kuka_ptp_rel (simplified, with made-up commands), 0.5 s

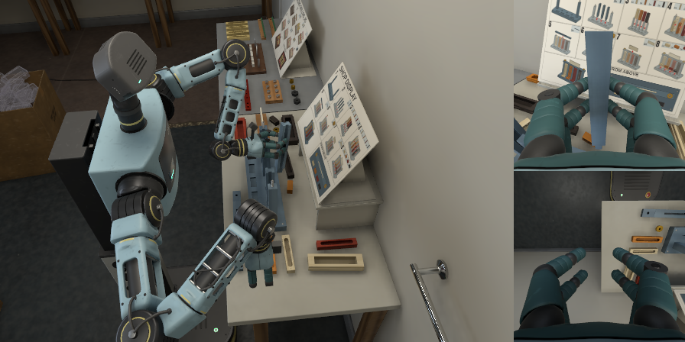R joints 17 79 1 131 94 -110 -47, 341 -330 311, 0 0 -100, -1 100 0, 36, tips 19 -26 131, 19 26 131, -19 26 131, -19 -26 131. L joints 107 23 -146 137 9 -110 -119, 464 177 261, 96 22 -18, 24 -96 12, 14, tips 19 14 129, 19 -16 129, -19 -16 130, -19 14 129. Torso joints 779. Base. Camera 327 -800 1180, 3 68 -73, 100 -9 -4

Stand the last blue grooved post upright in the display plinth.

R: PTP_REL {A1 -0.75, A2 0.17, A3 0.66, A4 -0.02, A5 0.05, A6 0.18, A7 -0.17}
R: GRIP(36.3)
L: PTP_REL {A1 -29.97, A2 20.87, A3 18.81, A4 -1.30, A5 -38.96, A6 -1.68, A7 -27.27}
L: GRIP(0.0)
